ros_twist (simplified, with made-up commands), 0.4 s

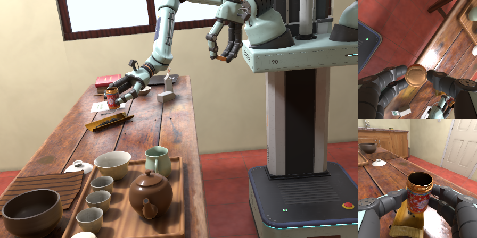R 212 -791 87, 67 -64 -38, -69 -73 1, 38, tips 0 -29 176, 15 31 178, -15 32 178. L 298 -383 242, 12 -32 -94, 63 -71 32, 36, tips 0 29 176, 15 -29 178, -15 -29 178. Camera 1663 -469 507, -94 -5 -34, -2 100 -9

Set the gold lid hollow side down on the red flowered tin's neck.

right_twist: {linear: {x: 0.062, y: 0.235, z: 0.023}, angular: {x: -0.01, y: 0.00, z: 0.62}}
right_gripper: {position: 0.023}
right_thumb: {thumb_x: 0.000, thumb_y: 0.000, thumb_z: 0.000}
right_index: {index_x: 0.000, index_y: 0.000, index_z: 0.000}
right_middle: {middle_x: 0.000, middle_y: 0.000, middle_z: 0.000}
left_twist: {linear: {x: 0.000, y: 0.000, z: 0.000}, angular: {x: 0.00, y: 0.00, z: 0.00}}
left_gripper: {position: 0.021}
left_thumb: {thumb_x: 0.000, thumb_y: 0.000, thumb_z: 0.000}
left_index: {index_x: 0.000, index_y: 0.000, index_z: 0.000}
left_middle: {middle_x: 0.000, middle_y: 0.000, middle_z: 0.000}
